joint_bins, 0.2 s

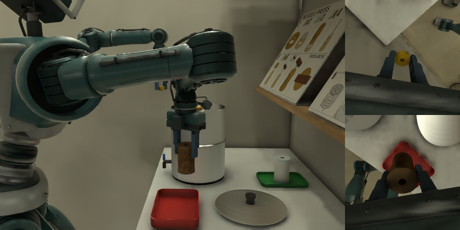R joints 103 49 -110 120 -88 77 -130, 385 -184 165, 0 0 -100, 33 -94 0, 51. L joints 117 36 -110 79 112 -91 130, 529 219 315, 0 0 -100, -100 -1 0, 29. Torso joints 385. Base. Camera -77 -875 448, 51 84 -20, 85 -52 -2

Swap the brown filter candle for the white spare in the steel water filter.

117 133 117 133 110 116 133 90 128 128 128 128 128 128 128 39 128 128 128 128
